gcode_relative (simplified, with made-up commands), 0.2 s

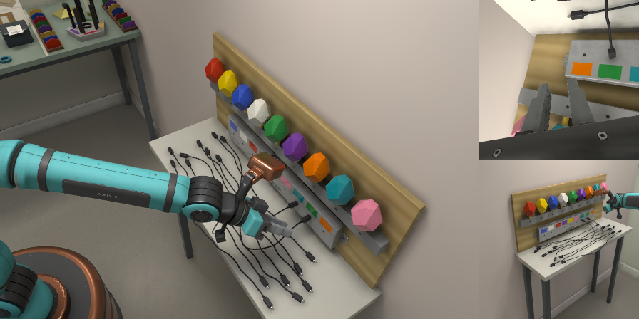R 880 -153 993, 83 -14 -54, -10 92 -39, 22. Camera 682 -624 1761, 13 68 -72, 98 -18 0

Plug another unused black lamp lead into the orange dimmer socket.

G91 G1 X7.9 Y-4.8 Z-9.4 A3.0 B-0.4 C-6.7 S22.4
